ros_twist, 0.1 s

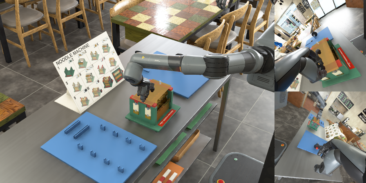R 467 -359 344, 0 -1 -100, 33 94 -1, 31, tips 17 23 123, 26 70 125, 6 70 125, -15 70 121. L 492 477 165, 2 2 -100, -25 97 1, 18, tips 23 -31 123, 25 -66 124, 6 -65 124, -14 -62 121. Base. Camera -263 1582 1172, 47 -66 -59, -81 -58 0

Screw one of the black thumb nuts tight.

right_twist: {linear: {x: 0.000, y: 0.000, z: 0.000}, angular: {x: 0.00, y: 0.00, z: 0.00}}
right_gripper: {position: 0.031}
right_thumb: {thumb_x: 0.000, thumb_y: 0.000, thumb_z: 0.000}
right_index: {index_x: 0.000, index_y: 0.000, index_z: 0.000}
right_middle: {middle_x: 0.000, middle_y: 0.000, middle_z: 0.000}
right_ring: {ring_x: 0.000, ring_y: 0.000, ring_z: 0.000}
left_twist: {linear: {x: -0.005, y: -0.005, z: 0.008}, angular: {x: 0.01, y: 0.06, z: -0.23}}
left_gripper: {position: 0.003}
left_thumb: {thumb_x: 0.000, thumb_y: 0.000, thumb_z: 0.000}
left_index: {index_x: 0.000, index_y: 0.000, index_z: 0.000}
left_middle: {middle_x: 0.000, middle_y: 0.000, middle_z: 0.000}
left_ring: {ring_x: 0.000, ring_y: 0.000, ring_z: 0.000}
cmd_vel: {linear: {x: 0.000, y: 0.000}, angular: {z: 0.00}}
